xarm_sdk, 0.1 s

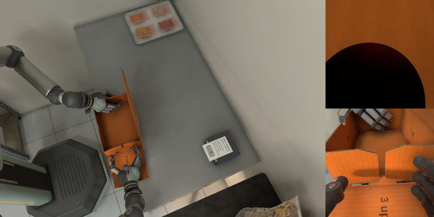R 473 -151 810, 8 94 -34, 100 -8 1, 90, tips 0 -55 145, 23 53 147, 0 53 147, -23 53 147. L 523 109 793, 70 -3 -72, 5 100 0, 3, tips 0 20 144, 23 -1 144, 0 -1 145, -23 -1 144. Base. Camera 546 -430 1929, 14 35 -93, 92 -39 0
right.set_servo_cartesian([473.2, -150.8, 810.4, 178.3, -69.9, 86.8])
right.set_gripper_position(606)
right.move_thumb(0.0, -54.5, 145.5)
right.move_index(23.0, 53.4, 147.1)
right.move_middle(0.0, 53.0, 146.8)
right.move_ring(-23.0, 53.0, 146.9)
left.set_servo_cartesian([522.7, 109.1, 793.0, 179.7, 44.3, 177.1])
left.set_gripper_position(21)
left.move_thumb(0.0, 20.1, 144.0)
left.move_index(23.0, -0.5, 144.1)
left.move_middle(0.0, -0.8, 144.9)
left.move_ring(-23.0, -0.9, 144.1)
base.move(0.0, 0.0, 0.0)

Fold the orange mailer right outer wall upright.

right.set_servo_cartesian([470.9, -172.1, 814.5, 178.6, -70.0, 86.6])
right.set_gripper_position(628)
right.move_thumb(0.0, -55.5, 145.5)
right.move_index(23.0, 54.4, 146.1)
right.move_middle(0.0, 53.5, 146.7)
right.move_ring(-23.0, 53.6, 146.9)
left.set_servo_cartesian([516.2, 109.8, 777.5, 180.0, 43.8, 176.5])
left.set_gripper_position(0)
left.move_thumb(0.0, -10.4, 128.5)
left.move_index(23.0, 11.2, 138.0)
left.move_middle(0.0, 12.8, 137.6)
left.move_ring(-23.0, 12.0, 137.4)
